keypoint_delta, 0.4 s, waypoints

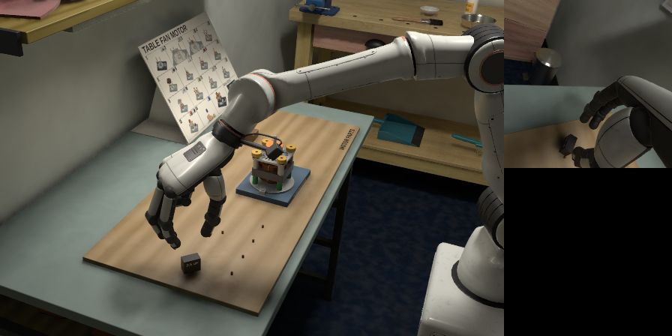R -90 661 884, -2 100 0, -91 -2 -42, 45, tips 21 34 176, 33 100 178, 9 99 178, -14 57 94, -30 55 85. Base. Camera 766, 2 50 86, 100 -4 0

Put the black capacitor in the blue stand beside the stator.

R501531501t500500500m500499500r500500500l500500499 B500500500
